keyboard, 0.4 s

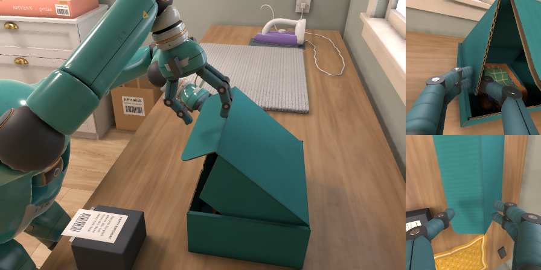R 3 327 614, 38 93 -3, 90 -37 -21, 62, tips 0 -40 146, 12 39 146, -12 39 147. L 71 462 816, 81 40 -42, -39 -17 -91, 0, tips 0 8 144, 12 -7 145, -12 -9 146. Base. Camera 1382, 0 53 85, 100 0 0

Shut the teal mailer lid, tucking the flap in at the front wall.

R> d17 f16 w20 k2 q2 j1
